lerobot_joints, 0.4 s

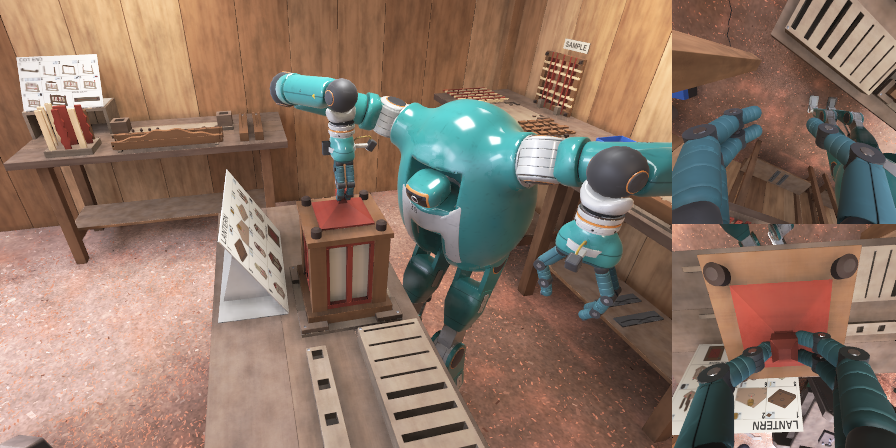R joints 113 60 -66 116 112 -96 24, 377 -99 298, 0 1 -100, 50 87 1, 21, tips 0 -19 145, 12 20 146, -12 20 146. L joints 128 113 -99 113 -71 98 -63, 352 441 291, -1 0 -100, 1 -100 0, 49, tips 0 34 145, 12 -33 146, -12 -32 146. Torso joints 456. Base. Camera 989 567 766, -56 -63 -53, -75 67 -1
{"right_j1.pos": 112.8, "right_j2.pos": 59.8, "right_j3.pos": -65.6, "right_j4.pos": 116.1, "right_j5.pos": 111.9, "right_j6.pos": -96.4, "right_j7.pos": 23.9, "right_grip.pos": 17, "right_thumb_x.pos": 0.0, "right_thumb_y.pos": -19.0, "right_thumb_z.pos": 144.6, "right_index_x.pos": 11.5, "right_index_y.pos": 19.5, "right_index_z.pos": 146.2, "right_middle_x.pos": -11.5, "right_middle_y.pos": 19.6, "right_middle_z.pos": 145.9, "left_j1.pos": 128.1, "left_j2.pos": 112.6, "left_j3.pos": -99.2, "left_j4.pos": 113.4, "left_j5.pos": -70.7, "left_j6.pos": 97.6, "left_j7.pos": -63.3, "left_grip.pos": 39, "left_thumb_x.pos": 0.0, "left_thumb_y.pos": 33.9, "left_thumb_z.pos": 145.3, "left_index_x.pos": 11.5, "left_index_y.pos": -32.6, "left_index_z.pos": 146.1, "left_middle_x.pos": -11.5, "left_middle_y.pos": -32.4, "left_middle_z.pos": 146.3, "t1.pos": 455.6, "forward.pos": 0.0, "left.pos": 0.0, "turn_left.pos": 0.0}

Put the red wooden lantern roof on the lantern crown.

{"right_j1.pos": 111.7, "right_j2.pos": 59.8, "right_j3.pos": -66.1, "right_j4.pos": 116.9, "right_j5.pos": 110.7, "right_j6.pos": -95.5, "right_j7.pos": 24.1, "right_grip.pos": 5, "right_thumb_x.pos": 0.0, "right_thumb_y.pos": 10.0, "right_thumb_z.pos": 129.5, "right_index_x.pos": 11.5, "right_index_y.pos": -5.3, "right_index_z.pos": 136.1, "right_middle_x.pos": -11.5, "right_middle_y.pos": -4.4, "right_middle_z.pos": 135.8, "left_j1.pos": 128.1, "left_j2.pos": 112.5, "left_j3.pos": -99.2, "left_j4.pos": 113.3, "left_j5.pos": -70.7, "left_j6.pos": 97.6, "left_j7.pos": -63.3, "left_grip.pos": 39, "left_thumb_x.pos": 0.0, "left_thumb_y.pos": 33.7, "left_thumb_z.pos": 145.3, "left_index_x.pos": 11.5, "left_index_y.pos": -32.5, "left_index_z.pos": 146.0, "left_middle_x.pos": -11.5, "left_middle_y.pos": -33.1, "left_middle_z.pos": 146.2, "t1.pos": 455.6, "forward.pos": 0.0, "left.pos": 0.1, "turn_left.pos": 0.0}
